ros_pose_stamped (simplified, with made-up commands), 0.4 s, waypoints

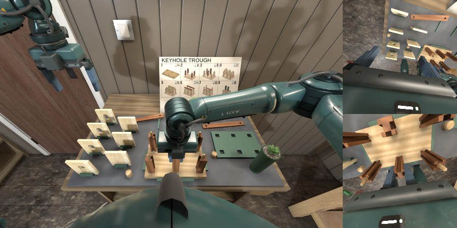R 333 -15 123, -1 0 -100, 0 -100 0, 23. L 475 295 310, -1 0 -100, 0 -100 0, 110. Base. Head 0 45. Camera 111 0 555, 71 0 -71, 0 -100 0
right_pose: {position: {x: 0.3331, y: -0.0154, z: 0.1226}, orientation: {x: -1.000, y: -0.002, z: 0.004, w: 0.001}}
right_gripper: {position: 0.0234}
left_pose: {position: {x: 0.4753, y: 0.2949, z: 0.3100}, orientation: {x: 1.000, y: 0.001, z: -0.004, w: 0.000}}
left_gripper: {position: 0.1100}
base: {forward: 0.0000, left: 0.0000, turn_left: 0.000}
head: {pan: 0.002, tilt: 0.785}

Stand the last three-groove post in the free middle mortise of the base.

right_pose: {position: {x: 0.3329, y: -0.0153, z: 0.1133}, orientation: {x: -1.000, y: -0.002, z: 0.003, w: 0.002}}
right_gripper: {position: 0.0000}
base: {forward: -0.0002, left: 0.0002, turn_left: 0.000}
